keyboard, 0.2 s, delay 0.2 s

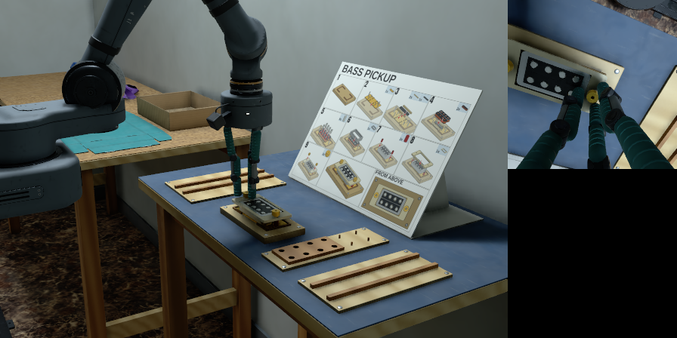R -17 439 1226, 0 100 0, -100 0 -5, 22. Base. Camera 493, 0 31 95, 100 1 0

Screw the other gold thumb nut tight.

> q24
